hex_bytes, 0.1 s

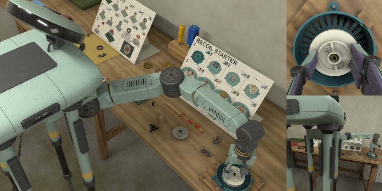R 353 1103 672, -1 100 0, -100 -1 10, 52. Base. Camera 1163, 0 71 70, 100 0 0

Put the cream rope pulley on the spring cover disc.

7FF7F98138008008009C4800800800
